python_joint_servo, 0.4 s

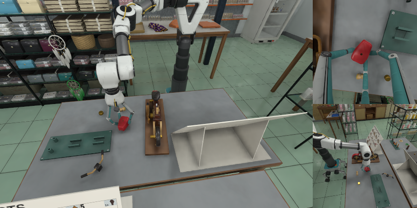R joints 82 44 -101 47 97 -73 113, 666 -536 836, 0 0 -100, -34 -94 0, 41, tips 0 -43 200, 17 10 200, -15 11 200. Torso joints 399. Base. Camera 1154 -423 1411, -71 11 -69, 15 99 0
arm.servo_j([1.424, 0.771, -1.759, 0.822, 1.688, -1.270, 1.966])
arm.gripper.move(0.041)
arm.move_thumb(0.000, -0.043, 0.200)
arm.move_index(0.017, 0.010, 0.200)
arm.move_middle(-0.015, 0.011, 0.200)
torso.move(0.399)
base.move(0.000, 0.000, 0.000)

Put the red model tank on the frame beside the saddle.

arm.servo_j([1.576, 0.835, -1.763, 0.988, 1.695, -1.396, 1.459])
arm.gripper.move(0.027)
arm.move_thumb(0.000, -0.021, 0.196)
arm.move_index(0.015, -0.005, 0.197)
arm.move_middle(-0.010, -0.007, 0.195)
